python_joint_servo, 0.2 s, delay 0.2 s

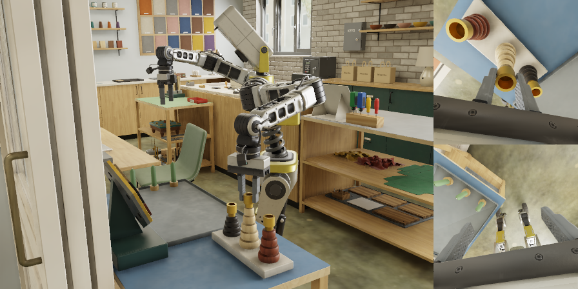R joints 113 13 -93 75 -69 98 -117, 465 -24 1183, 0 0 -100, 0 -100 0, 110. L joints 79 138 -95 90 99 -77 -158, 14 663 996, 0 0 -100, 95 -32 0, 30. Torso joints 472. Base. Camera -127 1788 1417, 19 -95 -23, -98 -19 -3
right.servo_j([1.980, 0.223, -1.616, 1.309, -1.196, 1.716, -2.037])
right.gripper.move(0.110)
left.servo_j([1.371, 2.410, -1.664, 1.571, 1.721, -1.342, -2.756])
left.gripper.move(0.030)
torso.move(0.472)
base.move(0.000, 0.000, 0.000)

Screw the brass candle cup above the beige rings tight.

left.servo_j([1.363, 2.408, -1.671, 1.572, 1.726, -1.331, -2.631])
left.gripper.move(0.040)
